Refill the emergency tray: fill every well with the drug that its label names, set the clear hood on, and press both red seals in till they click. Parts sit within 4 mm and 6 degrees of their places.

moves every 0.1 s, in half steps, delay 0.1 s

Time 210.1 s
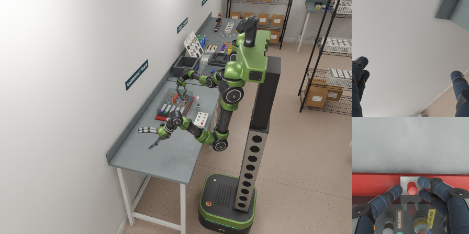C538 R505830778503600496598496481025t500479646i512520647m488521646e569756708 L446759539406533489533595501126t500575645i512426647m488426647e560778552

R504500497
R506500497
hold
R506496497
R506490497
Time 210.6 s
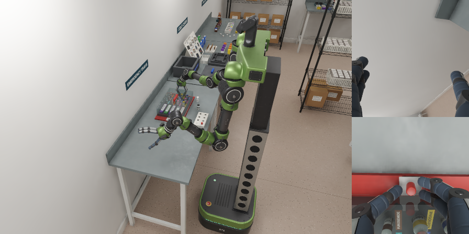C538 R505830778503600496598496481025t500479646i512520647m488521646e570757707 L446759539406533489533595501126t500575645i512426647m488426647e560778552

R506478497
R504470497
R506466497502498502500
R513472496505498503500
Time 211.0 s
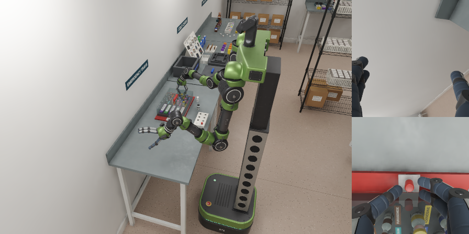C538 R506826778503600497598496482025t500479646i512520647m488521646e571758706 L446759539406533489533595501126t500575645i512426647m488426647e560778552

R525484494505500505500
R531494493505500505500
R527500493
R519502495502500502500
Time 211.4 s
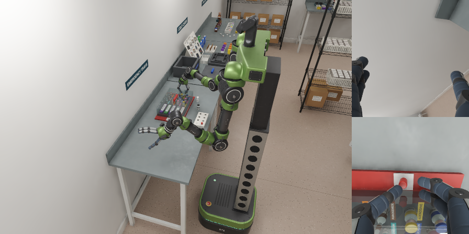C538 R510824777500600500598499482025t500479646i512520647m488521646e575762702 L446759539406533489533595501126t500575645i512426647m488426647e560778552

hold
hold
hold
hold
hold
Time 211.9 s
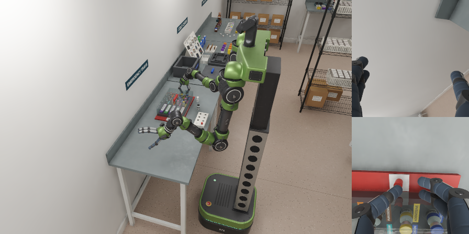C538 R511825777500600500598500482025t500479646i512520647m488521646e576763702 L446759539406533489533595501126t500575645i512426647m488426647e560778552

R502502498500500502500
R502508500
R502516498
R504520497
R505524495
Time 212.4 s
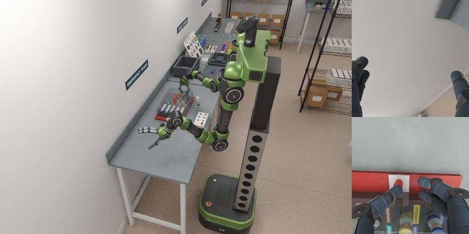C538 R511826777499600500598501482024t500480645i512520647m488521646e576763702 L446759539406533489533595501126t500575645i512426647m488426647e560778552

R507528493
R507532493t500498501
R507534493t500497502
Rt500495503
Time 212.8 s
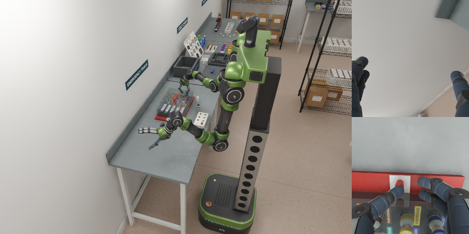C538 R511827777498600501598503482021t500482643i512520647m488521646e576763702 L446760538406533489533595501126t500575645i512426647m488426647e560778552

hold
Rt500493504
Rt500492504
Rt500491504
hold
R507524495t500490504
R506510497t500489505
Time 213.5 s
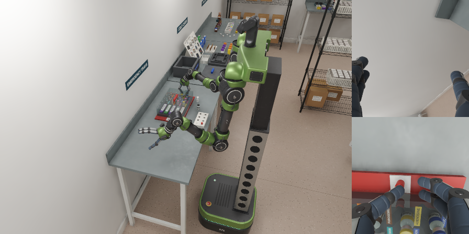C538 R511827777497600501598503482021t500482644i512520647m488521646e576763701 L446760538406533489533595501126t500575645i512426647m488426647e560778552

R504498499
R502492500t500489504
R500482500
R500468500
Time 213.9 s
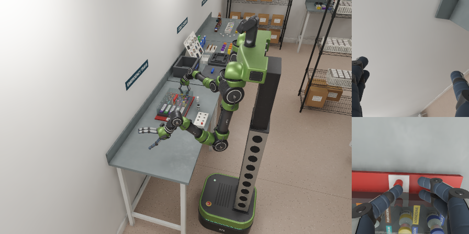C538 R511826777499600500598501482028t500476648i512520647m488521646e576763702 L446760539406533489533594501126t500575645i512426647m488426647e560778552

R502442500t500500499
R502412498t500506498
R504390497t500507497
R502378498
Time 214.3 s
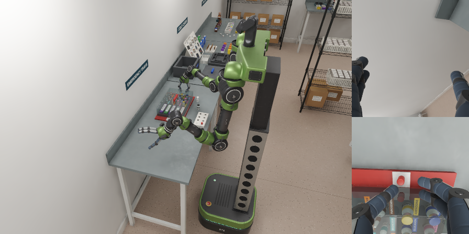C538 R511816777499600500598501482029t500474647i512520647m488521646e576763702 L446759539406533489533594501126t500575645i512426647m488426647e560778552

R502388498t500503499
R502410498
R502442498
R502468498
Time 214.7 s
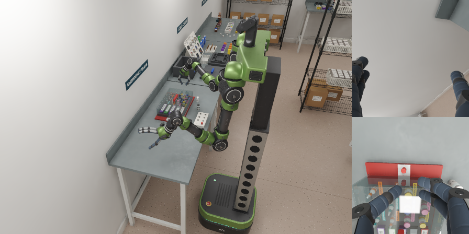C538 R511798777499600500598501482025t500478646i512520647m488521646e575761703 L446759539406533489533595501126t500575645i512426647m488426647e560778552

hold
hold
hold
hold
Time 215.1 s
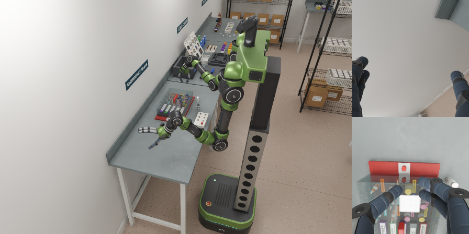C538 R511795777500600500598500482025t500478646i512520647m488521646e574761704 L446759539406533489533595501126t500575645i512426647m488426647e560778552

B499504503
B494515513
B488529526
B482542538
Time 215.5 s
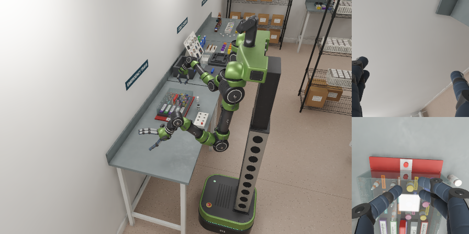C538 R505797769500600499599500485025t500478646i512520647m488521646e571761696 L449759529407532485533595501126t500575645i512426647m488426647e562778544

B479549544
B478551545
B481545540
B485535532
